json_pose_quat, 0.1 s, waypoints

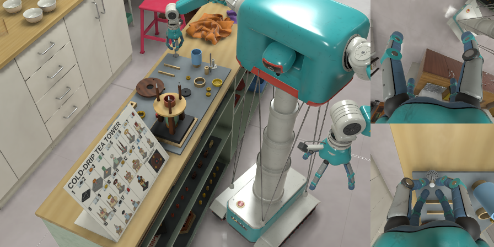R 2 -712 869, 0 0 -100, 40 92 0, 23, tips 0 -18 123, 18 0 123, 0 18 123, -18 0 123. L 404 399 1214, 0 0 -100, 0 -100 0, 126, tips 0 73 123, 73 0 123, 0 -73 123, -73 0 123. Base. Camera 1105 620 2118, -44 -52 -73, -73 69 -5
{"right": {"position": [0.002, -0.712, 0.869], "rotation": [0.002, -0.202, -0.979, 0.000], "gripper": 0.023, "thumb": [0.000, -0.018, 0.123], "index": [0.018, 0.000, 0.123], "middle": [0.000, 0.018, 0.123], "ring": [-0.018, 0.000, 0.123]}, "left": {"position": [0.404, 0.399, 1.214], "rotation": [0.000, -1.000, 0.000, 0.001], "gripper": 0.126, "thumb": [0.000, 0.073, 0.123], "index": [0.073, 0.000, 0.123], "middle": [0.000, -0.073, 0.123], "ring": [-0.073, 0.000, 0.123]}, "base": [0.000, 0.000, 0.000]}

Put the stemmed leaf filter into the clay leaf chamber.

{"right": {"position": [0.003, -0.711, 0.860], "rotation": [-0.006, -0.204, -0.979, 0.002]}, "left": {"position": [0.405, 0.399, 1.213], "rotation": [0.000, -1.000, 0.000, 0.000]}}
